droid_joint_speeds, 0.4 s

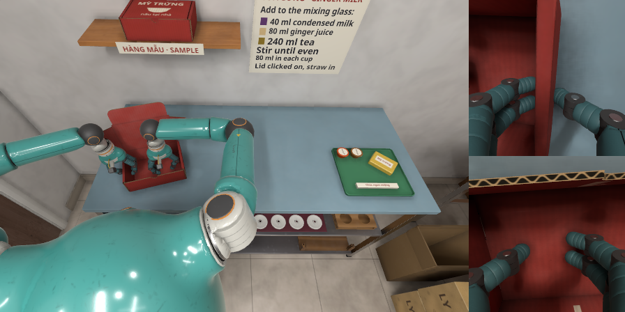R joints 89 42 -72 100 78 -85 -16, 464 -59 19, 1 1 -100, -3 100 1, 38, tips 0 -27 145, 12 29 147, -12 28 147. L joints 92 53 -77 103 87 -72 -18, 474 87 31, 0 -16 -99, -4 99 -16, 14, tips 0 14 143, 12 -18 146, -12 -18 146. Torso joints 437. Base. Camera -121 -193 833, 57 -16 -80, -24 -97 2

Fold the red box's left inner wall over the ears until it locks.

[0.00, 0.00, 0.00, 0.00, 0.00, 0.00, 0.00, 0.68, 0.000, -0.001, 0.003, 0.000, -0.002, 0.003, 0.000, 0.000, 0.000, 0.00, 0.00, 0.00, 0.00, 0.00, 0.00, 0.00, 1.00, 0.000, -0.014, -0.005, 0.000, 0.006, -0.002, 0.000, 0.006, -0.002, 0.000, 0.000, 0.000, 0.000]
